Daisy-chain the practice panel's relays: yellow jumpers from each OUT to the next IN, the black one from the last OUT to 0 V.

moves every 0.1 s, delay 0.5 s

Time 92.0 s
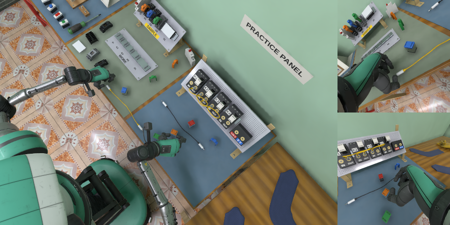C573 R498752302511582556598499481010t517529606i517565608m507543574r490540566l479539560e498737204 L416779373499600500422499438011t517472606i518434608m506457574r490460566l478461559e319738326

Li499499501
hold
hold
Lt500496500i500503501
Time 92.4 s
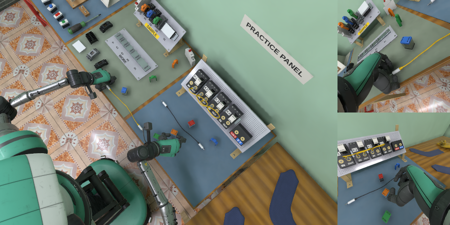C573 R498752302511582556598499481010t517529606i517565608m507543574r490540566l479539560e498737204 L417783373500600500422500438011t517472606i518435607m506457574r490460566l478461559e319739326

Li500504501
hold
Lt500497501i500504501
Li500504501
Lt500498500
R500500500 Lt500497500i500505500
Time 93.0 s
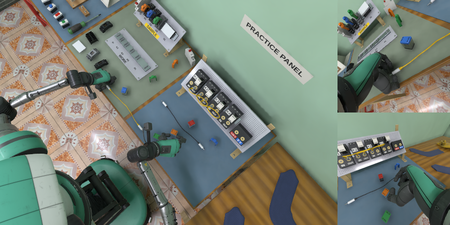C573 R498752301511582556598499481010t517529606i517565608m507543574r490540566l479539560e498737204 L417783373500600501422501438010t517470606i518435607m506457574r490460566l478461559e319739325

hold
Lt500497500
Li500505500
hold
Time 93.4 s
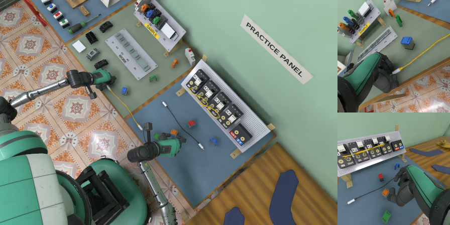C573 R498752301511582556598499481010t517529606i517565608m507543574r490540566l479539560e498737204 L417783373500600501422501438005t517467607i518438608m506457574r490460566l478461559e319739325

Lt500498500
Lt500503500i500505500
Lt500502500i500501500
Lt501499499i501503499m500500498r500500498l501500499
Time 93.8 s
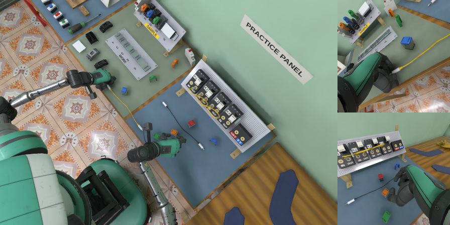C573 R498752301511582556598499481010t517529606i517565608m507543574r490540566l479539560e498737203 L417783374500600501422501438002t517465606i518440607m506457574r490460566l478461559e319739325

Lt501497498m500500497r500500497l501500497
Li501504499m500500497
Lm500500497r500500497l501500497
Lm500500497r500500497
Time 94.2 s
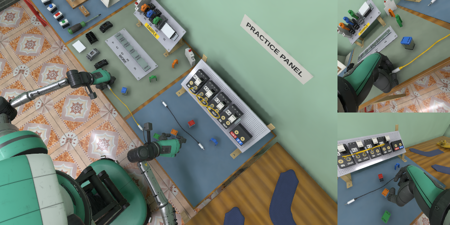C573 R498752301511582556598499481010t517529606i517565608m507543574r490540566l479539560e498737203 L417783374500600501422501438001t517465606i518441608m506457574r490460566l478461559e319739325

Lm500500497l500500498
Lt500499500m500500497r500500497l500500498
L499504498t500498499m500500497l500499498
L499502498m500500497r500499498l500499498
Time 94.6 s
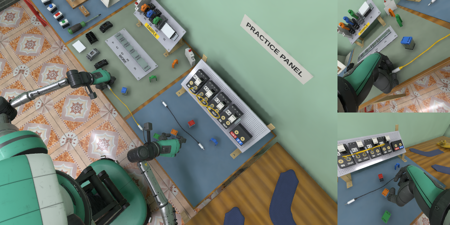C573 R498752301511582556598499481010t517529606i517565608m507543574r490540566l479539560e498737203 L417783374500600501422501438000t518464605i519441607m506457571r490460563l479461557e319739325

L499498498i500504499m500500497r500499498
L499490497m500499498l500499498
L502480496499500500500t500497500i500504499m500499498r499499498
L505471494499500499500l500499499
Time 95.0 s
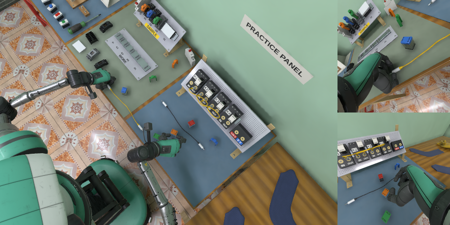C573 R498752301511582556598499481010t517529606i517565608m507543574r490540566l479539560e498737203 L417783374500600501422501438000t518464605i519442607m506456567r490460559l479461554e319739325

L508464490498500498500t500496499r499499499
L510458487497500498500i501504498r500498499
L512456484495500497500e506485513
L514456482494500496500e507484514
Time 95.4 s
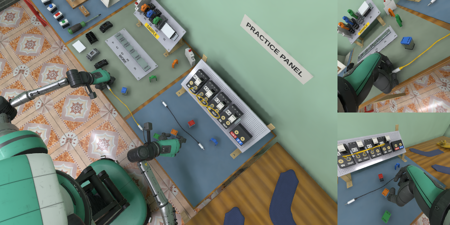C573 R498752302511582556598499481010t517529606i517565608m507543574r490540566l479539560e498737203 L417780373500600500422500438000t518464605i519443607m506456564r491459557l479459552e319738326

L516457480493500495500e509486514
L517459478492500494500e510487513
L519460477492500493500e511487513
L520464475491500493500
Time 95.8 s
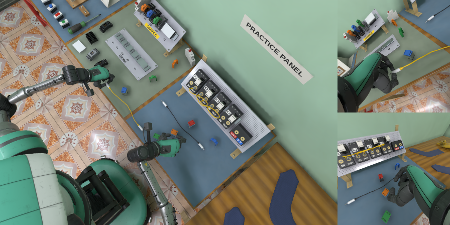C573 R498752302511582556598499481010t517529606i517565608m507543574r490540566l479539560e498737203 L421764368503600496422500438000t517464606i519443607m506455563r490457556l478459551e321733331

L522467473490500492500
L523469472490500492500
L523470472491500492500
L521469475492500493500
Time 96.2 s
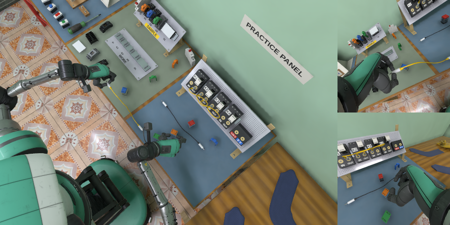C573 R498752302511582556598499481010t517529606i517565608m507543574r490540566l479539560e498737203 L428745358511598486422500437000t517464606i519443607m506455563r490457556l478459551e326727337

L518467478492500494500
L514465483493500494500
L512464485494500495500
L512464486495500495500
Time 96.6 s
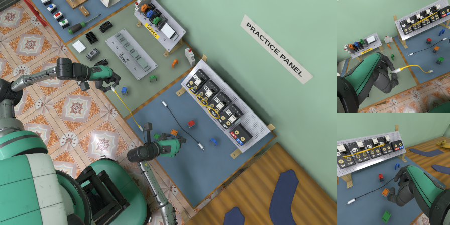C573 R498752302511582556598499481010t517529606i517565608m507543574r490540566l479539560e498737203 L438731346521594473422499437000t517464606i519443607m506455563r490457556l478459551e335727341

L514467487495500495500
L519472489495500496500
L526479492
L534487494498500498500
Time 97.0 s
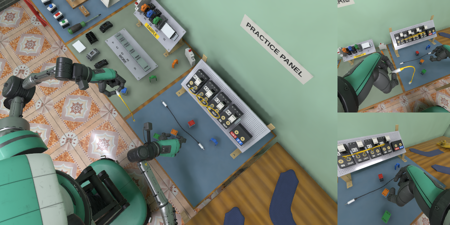C573 R498752302511582556598499481010t517529606i517565608m507543574r490540566l479539560e498737203 L445716337530588463422500437000t517464606i519443607m506455563r490457556l478459551e347727345

L539493496
L540497497
L539498498
L536498499
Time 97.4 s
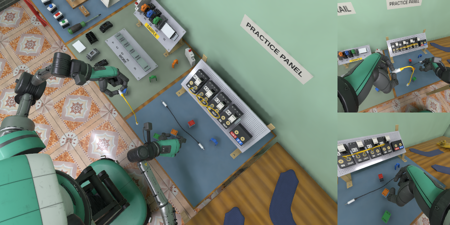C573 R498752302512582556598499481010t517529606i517565608m507543574r490540566l479539560e498737203 L453703331535583456422499437000t517464606i519443607m506455563r490457556l478459551e361724348

L532499499
L528499499
L524499499
L520499499
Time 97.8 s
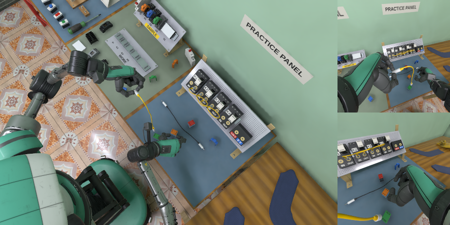C573 R498752302511582556598499481010t517529606i517565608m507543574r490540566l479539560e498737203 L470700330535582455422499437000t517464606i519443607m506455563r490457556l478459551e377722347

L516500500
L511499500
L506499500
L502499500
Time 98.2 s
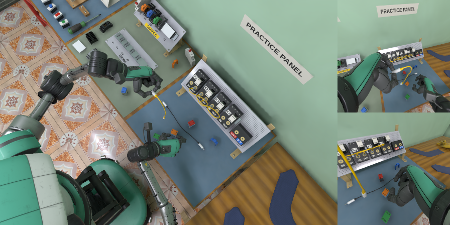C573 R498752302511582556598499481010t517529606i517565608m507543574r490540566l479539560e498737203 L483700329535582455422499437000t517464606i519443607m506455563r490457556l478459551e387719345

hold
hold
hold
hold
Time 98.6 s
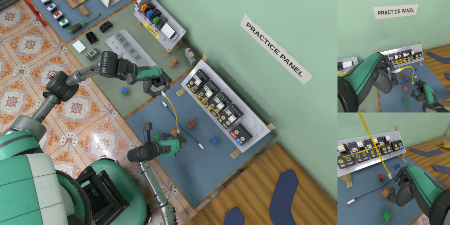C573 R498752302511582556598499481010t517529606i517565608m507543574r490540566l479539560e498737203 L490699329536582455422499437000t517464606i519443607m506455563r490457556l478459551e391718343

hold
hold
hold
hold
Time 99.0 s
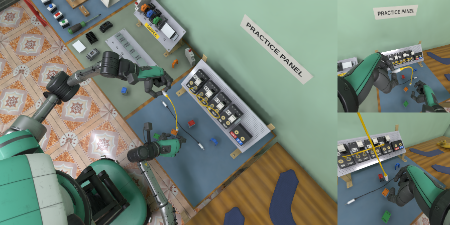C573 R498752302511582556598499481010t517529606i517565608m507543574r490540566l479539560e498737203 L490699329536582455422500437000t517464606i519443607m506455563r490457556l478459551e391718343

hold
hold
Lt501496498
hold
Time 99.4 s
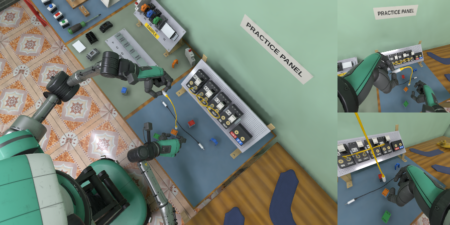C573 R498752302511582556598499481010t517529606i517565608m507543574r490540566l479539560e498737203 L490699329536582455422500437000t517464606i519443607m506455563r490457556l478459551e391718343

hold
hold
hold
hold
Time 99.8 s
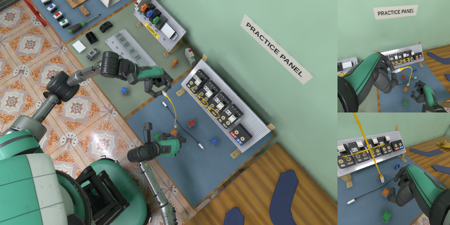C573 R498752302511582556598499481010t517529606i517565608m507543574r490540566l479539560e498737203 L490699329536582455422500437000t517464606i519443607m506455563r490457556l478459551e391718343

hold
hold
hold
hold
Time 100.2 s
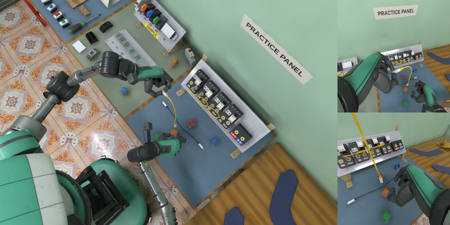C573 R498752302511582556598499481010t517529606i517565608m507543574r490540566l479539560e498737203 L490699329536582455422500437000t518464606i519443607m506455563r490457556l478459551e391718343

hold
hold
hold
hold
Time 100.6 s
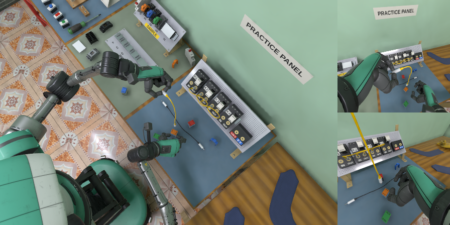C573 R498752302511582556598499481010t517529606i517565608m507543574r490540566l479539560e498737203 L490699329536582455422500437000t518464606i519443607m506455563r490457556l478459551e391718343

R500498502
R500497505501500500500
R501495508503500500500
R501494510504500499500
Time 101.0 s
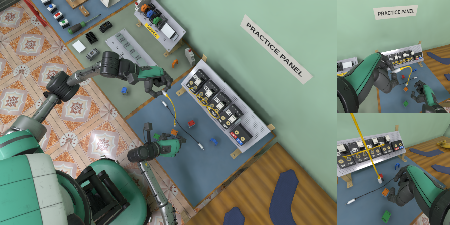C573 R498752302511582556598499481010t517529606i517565608m507543574r490540566l479539560e498737203 L490699329536582455422500437000t518464606i519443607m506455563r490457556l478459551e391718343

R501495508503500499500
R500497506502500500500
R500498503
hold
hold
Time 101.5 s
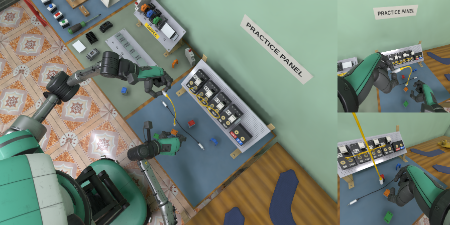C573 R498751304512580559598500481010t517529606i517565608m507543574r490540566l479539560e497737205 L490699329536582455422500437000t518464606i519443607m506455563r490457556l478459551e391718343

R501499504
R502499509501500500500
R502499512 L500500500
R502499513
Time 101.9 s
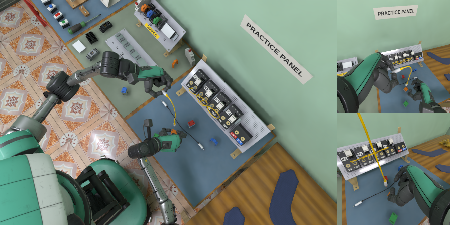C573 R499750307512579560598500481010t517529606i517565608m507543574r490540566l479539560e497737207 L490699329536582455422500437000t518464606i519443607m506455563r490457556l478459551e391718343

R502499511
R501499508
R500499504
hold
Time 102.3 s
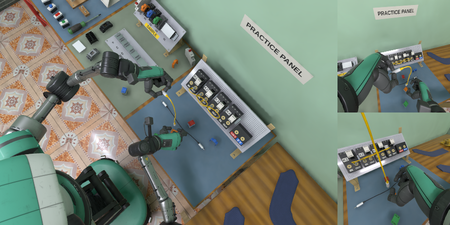C573 R499749310512578561598500481010t517529606i517565608m507543574r490540566l479539560e497737209 L490699329536582455422500437000t518464606i519443607m506455563r490457556l478459551e391718343

hold
hold
R500500500
R500501500t500502500i500497500
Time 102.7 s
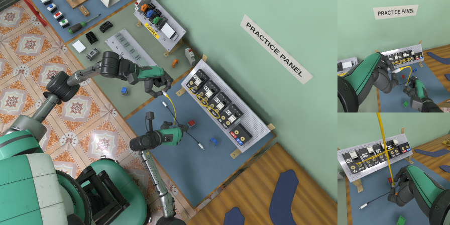C573 R500749314512578561598500481010t517529606i517565608m507543574r490540566l479539560e496736212 L490699329536582455422500437000t518464606i519443607m506455563r490457556l478459551e391718343

Rt500505500i501495500
R499500500
Ri501495500
Ri500495500
Rt500501500i500495500
Rt500502500i500495500
